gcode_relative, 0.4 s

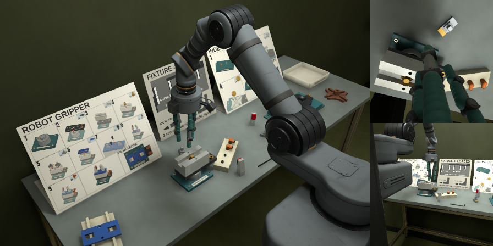R 617 -15 124, 0 0 -100, 92 -39 0, 41. Base. Camera -95 592 884, 61 -52 -59, -65 -76 -1

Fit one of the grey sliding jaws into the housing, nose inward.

G91 G1 X50.0 Y-21.7 Z-42.4 A0.1 B0.1 C7.4 S54.4
